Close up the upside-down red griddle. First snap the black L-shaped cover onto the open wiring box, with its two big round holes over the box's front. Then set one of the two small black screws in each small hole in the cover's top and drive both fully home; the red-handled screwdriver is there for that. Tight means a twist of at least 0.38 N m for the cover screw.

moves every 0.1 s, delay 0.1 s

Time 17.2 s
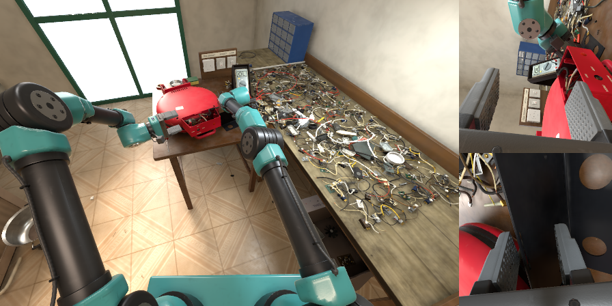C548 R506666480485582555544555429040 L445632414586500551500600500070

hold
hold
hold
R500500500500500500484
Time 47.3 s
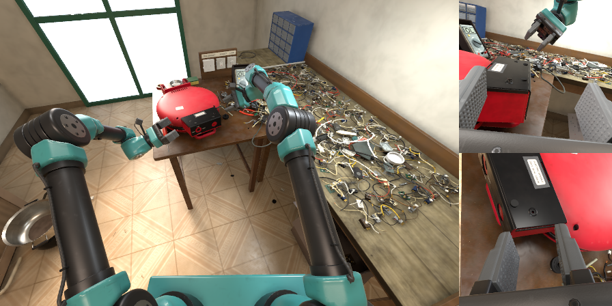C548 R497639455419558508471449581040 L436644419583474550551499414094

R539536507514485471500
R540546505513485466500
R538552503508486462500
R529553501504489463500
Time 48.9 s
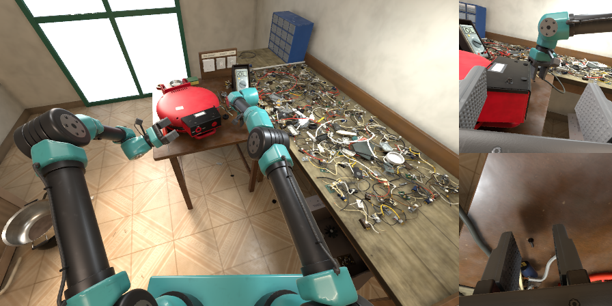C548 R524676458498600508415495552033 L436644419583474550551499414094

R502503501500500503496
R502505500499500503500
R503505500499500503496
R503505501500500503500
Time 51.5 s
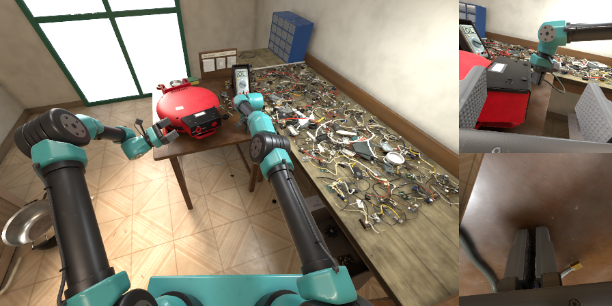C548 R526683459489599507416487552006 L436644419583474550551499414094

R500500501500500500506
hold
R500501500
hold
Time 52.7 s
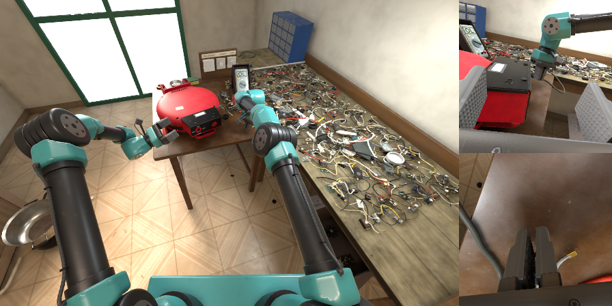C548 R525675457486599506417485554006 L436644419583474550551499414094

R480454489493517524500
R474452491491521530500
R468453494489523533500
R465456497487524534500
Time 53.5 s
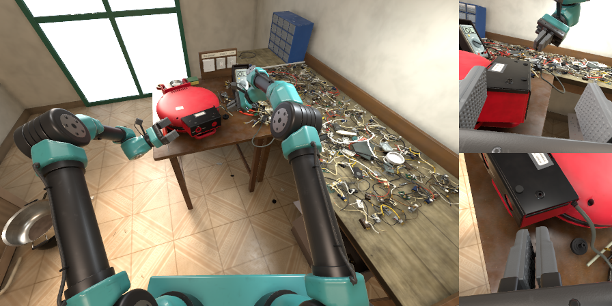C548 R498640453418556513494469595006 L436644419583474550551499414094

R461500507485520532500
R469508506487517527500
R481511504491512519500
R489510502494507512500
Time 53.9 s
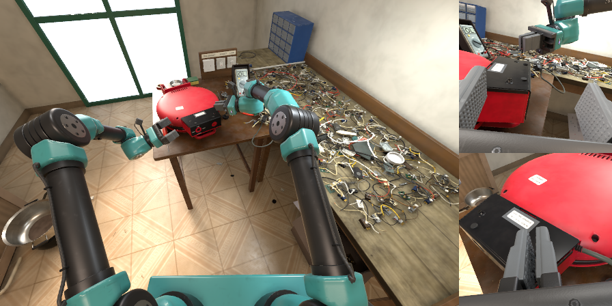C548 R482640456407522529529494596006 L436644419583474550551499414094

R496505501497503506500
hold
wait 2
R499501500
hold
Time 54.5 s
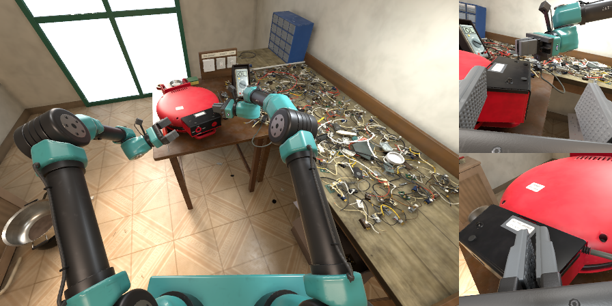C548 R480642456407516533533500594006 L436644419583474550551499414094

R498501501501500501500
R498502501
R499504500
hold
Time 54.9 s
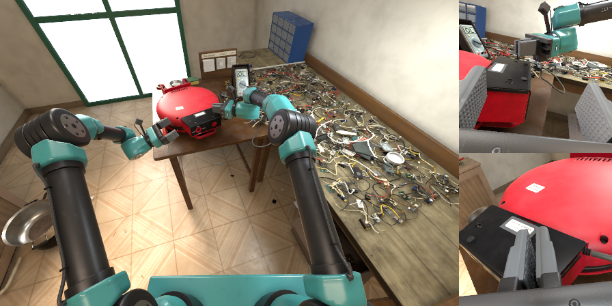C548 R479642457407514533533500594006 L436644419583474550551499414094

R500502500
R500502500
R500503500
R500502500
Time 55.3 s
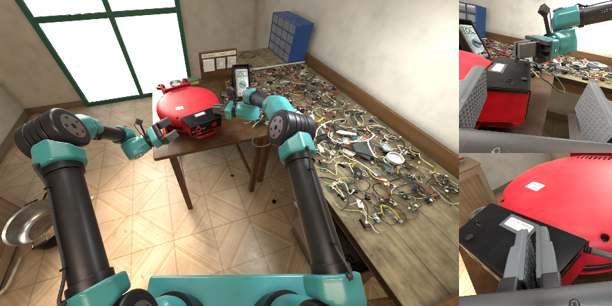C548 R479644456407514533533500594006 L436644419583474550551499414094

R500500500
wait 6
R500499501
hold
R500499500
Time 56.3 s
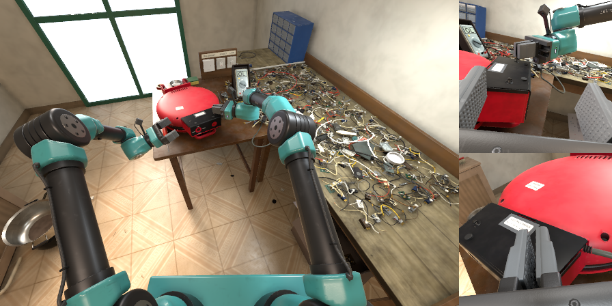C548 R479644457407514533533500594006 L436644419583474550551499414094

R501499500
R501500501
hold
R500502500
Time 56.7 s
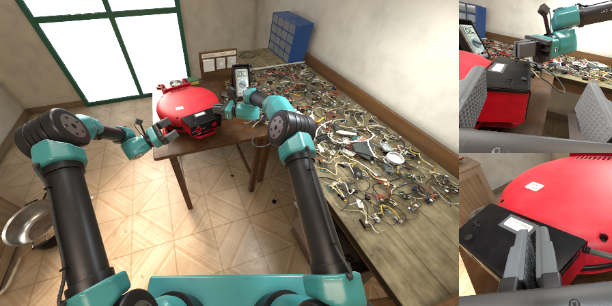C548 R480643457407514533533500594006 L436644419583474550551499414094

R500502500
R500503500
R500503500
R500503500
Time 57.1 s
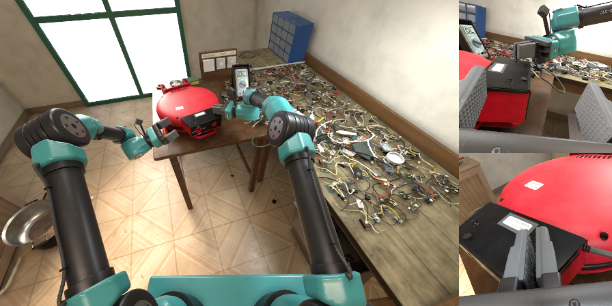C548 R480644457407514533533500594006 L436644419583474550551499414094

R500503500
R500503500
R500503500
hold
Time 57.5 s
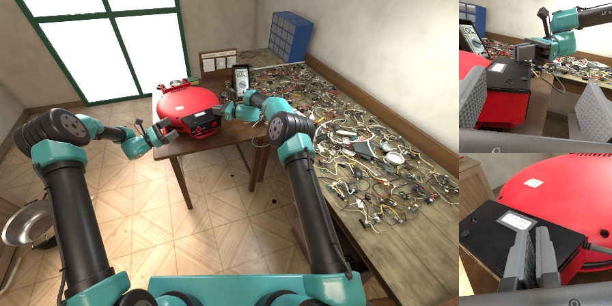C548 R480646457407514533533500594007 L436644419583474550551499414094

hold
hold
hold
hold
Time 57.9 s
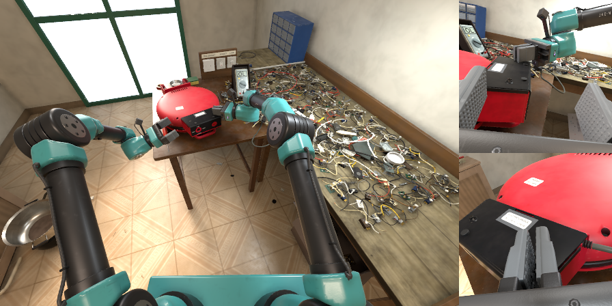C548 R480646457407514532533500594007 L436644419583474550551499414094

hold
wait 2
R500500501500500500512
hold
hold
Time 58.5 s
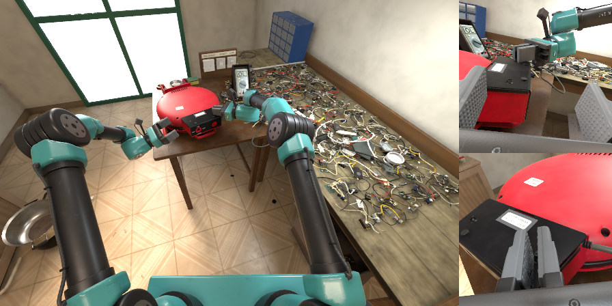C548 R480646457406514532533500595014 L436644419583474550551499414094

hold
R500500499 L499500500501500501460
R501498499 L497499498502501502460
R502495500 L494497495505502504460
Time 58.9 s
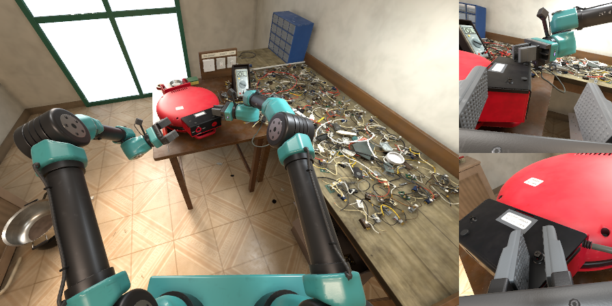C548 R480646457407515532533500594019 L436644419583475549551500414087

R503490499 L490494492510504508500
R505486497 L486492489513506512500
R505480494502498498500 L482491487516507515500
R502479489504496495540 L479490486518508516500
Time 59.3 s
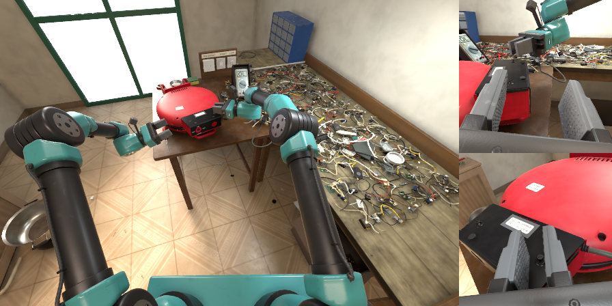C548 R481641456406515532533499595019 L431641414590480540543521412052

R493481482506492489540 L480488486519509516500
R483487475509488484540 L481485487519509516500
R473493470513484479533 L483482489519509516500
R467498467516481476500 L485480491519509516500
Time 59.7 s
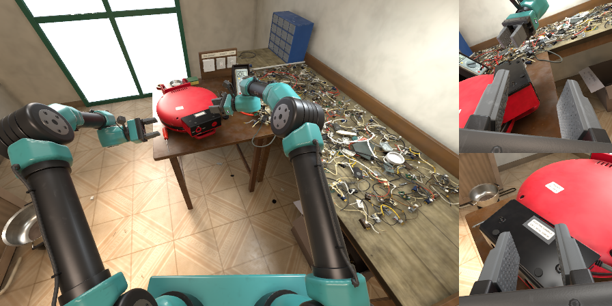C548 R477634447407529522517483597045 L421635409597494523523554419052

R465500466517480477500 L486479493519509515500
R465501467517480477500 L485478493519510516500
R465502471518480477500 L485477493518510516500
R463504475518479478500 L485477493518510516500
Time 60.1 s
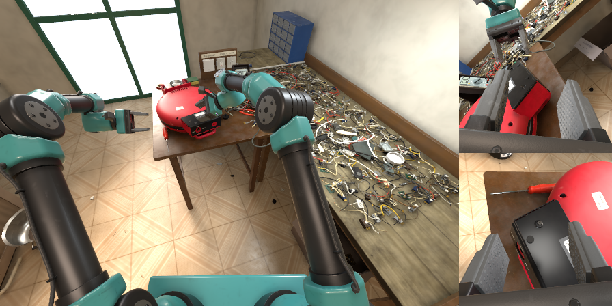C548 R462634432418557507479459589064 L415626405599513510496577437052

R461509480518478479500 L485477493518511516500
R460512485518478480500 L484477494518511516500
R460513488518478480500 L483477494517511516500
R460515490518478481500 L483476494516512516500
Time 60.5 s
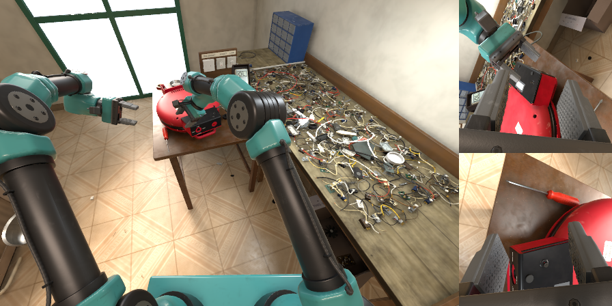C548 R445638424439579502438451561064 L408616402594535500468587463052

R460516492518478481500 L483476493516512516500
R462518493519477481500 L482476493516512516500
R468522497519476482500 L484479495514511515500
R475528501518476483500 L488483496511509513500
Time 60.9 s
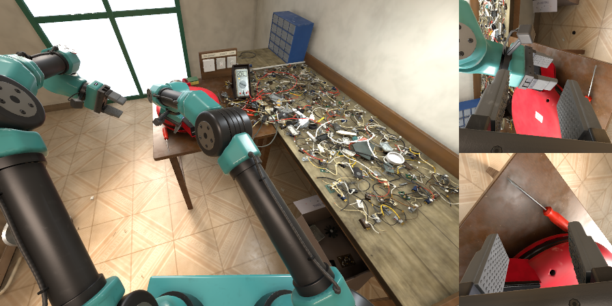C548 R428646421462592509411461521064 L400605400582557495443582492052

R481536505518477483500 L491488497507506509500
R486538508518478483500 L495493498504504505500
R489538509517479485500 L498497500
R491531507514482488500
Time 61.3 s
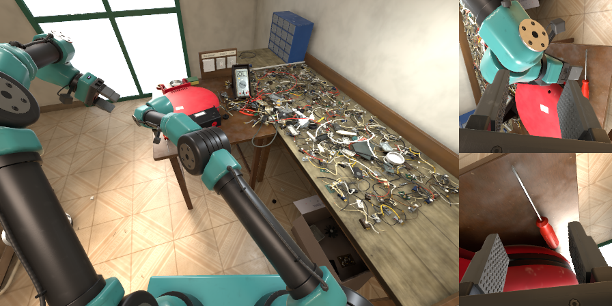C548 R420661423481595524403485481064 L396601398574567495433574505052

R495522505509488492500
R497512503505493495500
R499505502503497498500
hold
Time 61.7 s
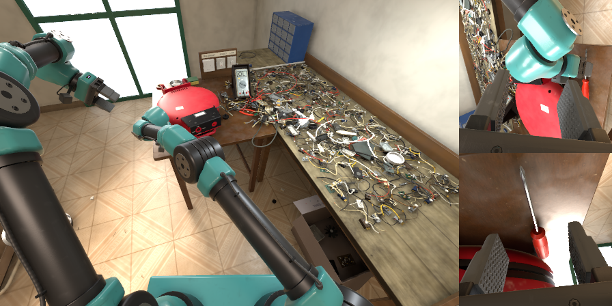C548 R418669425487593533407500464064 L396601399574567495433574505052

hold
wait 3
L500500499
hold
hold
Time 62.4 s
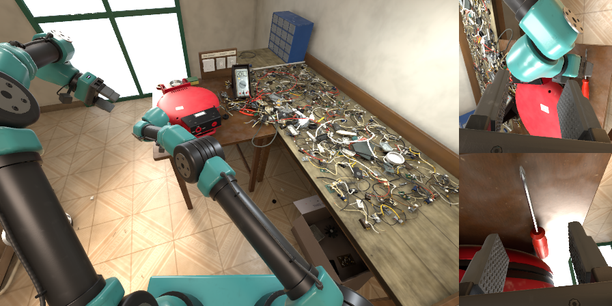C548 R418669425487593534407500464064 L396601398574567495434575505052

R499503503501501500496
R498506506502501500500
R497512510503502501496
R496516514504502502500
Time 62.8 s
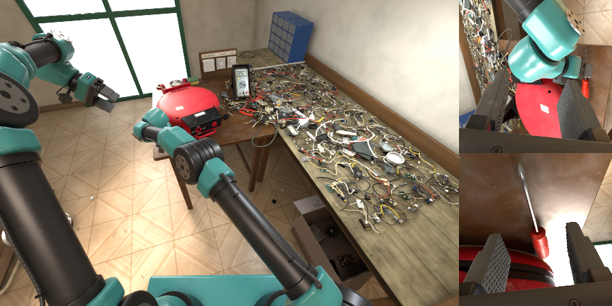C548 R418670427487593535407500465060 L396601398574567495434575505052

R496518513504502502496
R497516509504502501500
R498512505502501500496
R499507502
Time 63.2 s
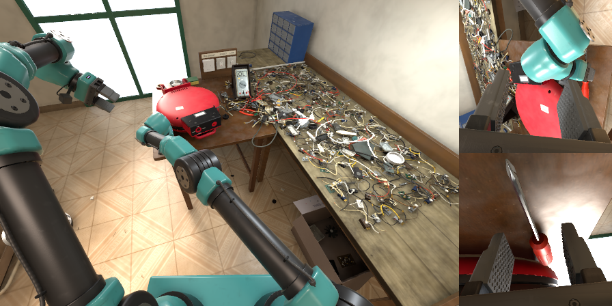C548 R416677432486590541405500468052 L396601398574567495434575505052

R500503500500500500496
R500501500
R500501500500500500496
hold
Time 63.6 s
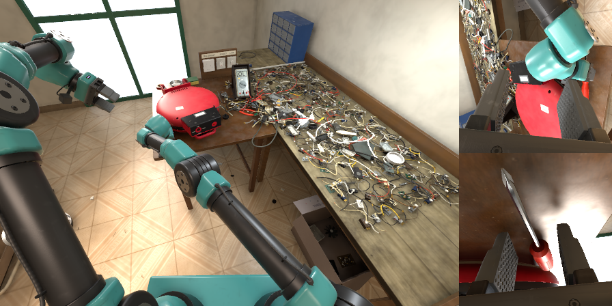C548 R416679432486590541405500468044 L396601398574567495434575505052

R500500500500500500496
R500500500500500500484
R500501500
R499502500
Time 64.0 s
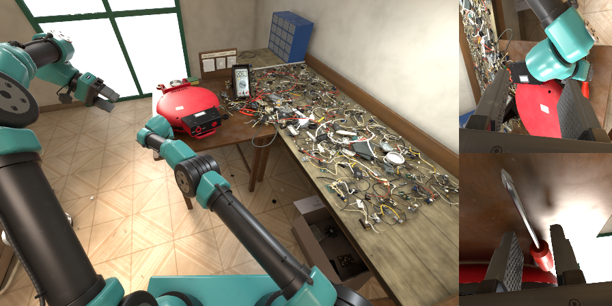C548 R416679432486590541405500468027 L396601398574567495434575505052

R499504500
R500505500501499500500
R500505500
R500504500
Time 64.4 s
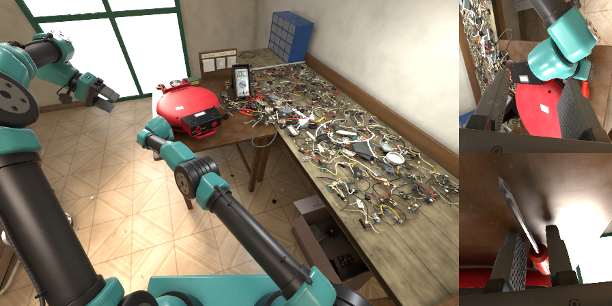C548 R416681432486590541406500467024 L396601398574567495434575505052

R500500500
hold
hold
hold
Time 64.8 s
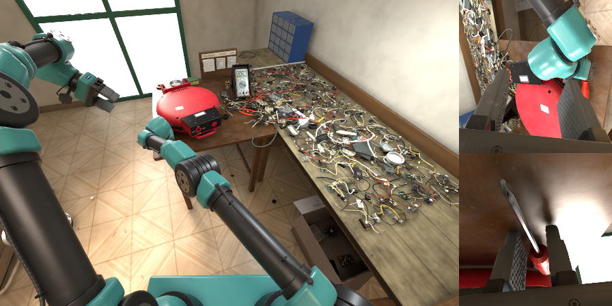C548 R416681432486590541406500467024 L396601398574567495434575505052

hold
hold
R500500500500500500476
hold
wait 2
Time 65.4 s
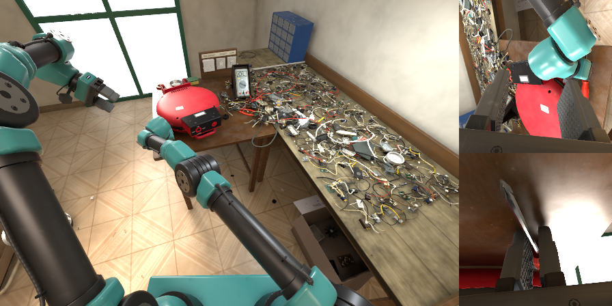C548 R416681432486590541406500467006 L396601398574567495434575505052

hold
hold
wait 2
R500499499
R500497498
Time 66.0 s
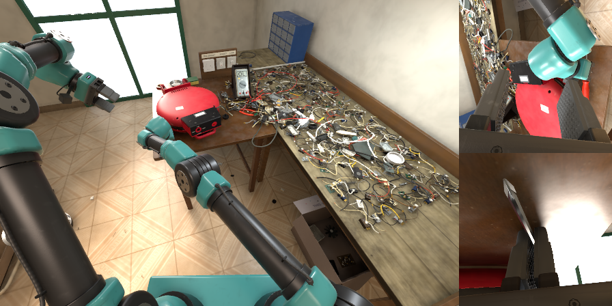C548 R416681432486590541406500467004 L396601398574567495434575505052

R499494494500500501500
R499491490
R500486484
R501480480
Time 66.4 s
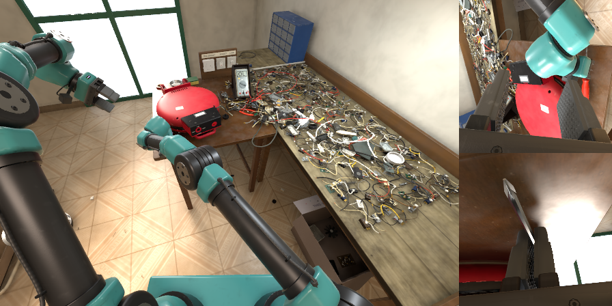C548 R416678429485590541406500467004 L396601398574567495434575505052

R502470480
R504462483
R506453487
R508449490499499500500
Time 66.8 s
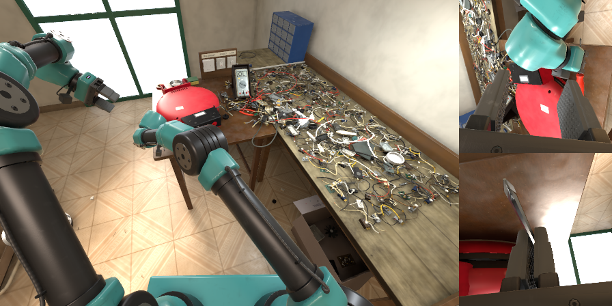C548 R417664421485590542406500467004 L396601398574567495434575505052

R514449492496495500500
R521456494493491500500 L501500500
R529465494490484501500 L504500501
R536472494487478503500 L508499503
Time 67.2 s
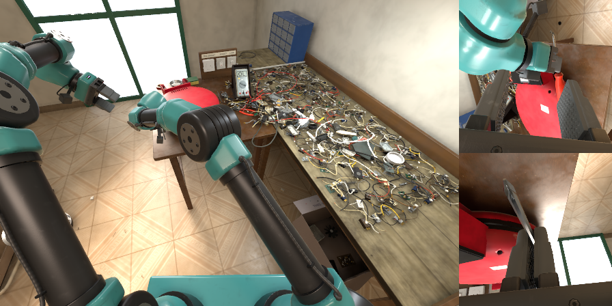C548 R424643417481592533410497457004 L397601398574567495434575505052

R539478494488475507500 L515498505
R539481494491473511500 L521497506
R539483495495473515500 L527497508
R538485495498475519500 L531497510
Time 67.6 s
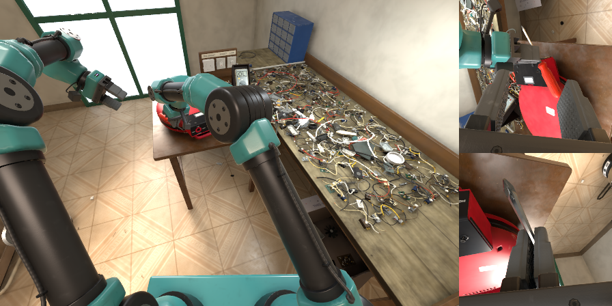C548 R441634414461592508434479428004 L404600401574567495433575505052

R538487496502477522500 L534496510
R537488497507480523500 L534495510
R536489498512483524500 L534495510
R534491499516486524500 L533496510
